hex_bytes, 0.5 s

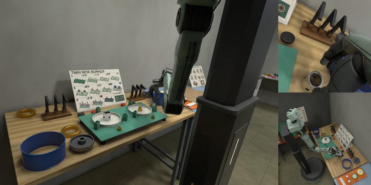R 160 415 1197, 0 100 0, -37 0 93, 57, tips 19 18 149, 30 94 150, 8 94 150, -13 48 79. Base. Camera 503, 3 30 95, 99 -10 0

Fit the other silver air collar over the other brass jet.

806802A208067E77FF804800800800800800800800800800800800800800800800
